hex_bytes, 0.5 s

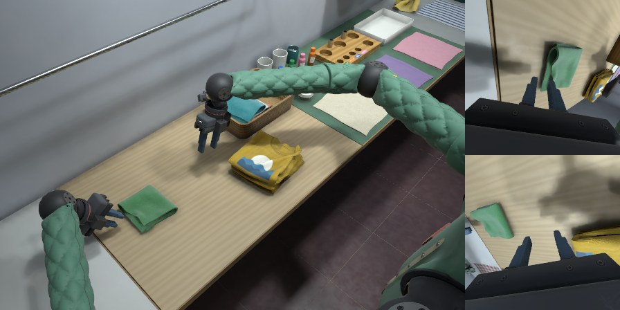R -65 896 918, -20 96 -21, 68 29 68, 46. L -325 968 681, 45 80 40, 60 -60 52, 22. Base. Camera 1027, 1 71 70, 100 -2 0

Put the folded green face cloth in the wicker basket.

86751BA007AC8007FE8D07BD8566E795F7758FEC37800800800
